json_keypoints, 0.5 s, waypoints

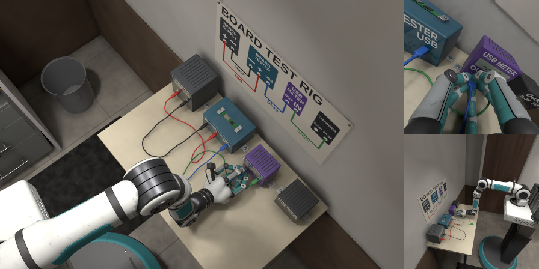R 707 18 45, 94 12 -31, 1 -94 -33, 11, tips 0 -15 146, 12 -4 145, 9 11 145, -6 8 144, -10 -4 144. Base. Camera 385 -274 1369, 20 33 -92, 85 -53 -1
{"arm": {"points": [593.8, 3.7, 81.8, 706.8, 32.4, 49.7, 707.1, 3.7, 39.5], "thumb": [0.0, -15.5, 146.5], "index": [12.1, -3.7, 144.8], "middle": [8.7, 10.9, 145.2], "ring": [-6.2, 8.3, 144.1], "little": [-10.3, -3.5, 144.1]}, "base": [0.0, 0.0, 0.000]}

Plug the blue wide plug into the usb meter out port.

{"arm": {"points": [598.0, 3.1, 79.5, 711.1, 27.1, 45.6, 711.3, 7.9, 38.8], "thumb": [0.0, -0.3, 137.4], "index": [-5.9, 1.5, 132.8], "middle": [-3.7, -4.9, 133.2], "ring": [3.8, -5.8, 132.9], "little": [4.9, 1.5, 132.9]}, "base": [-0.1, 0.0, 0.000]}
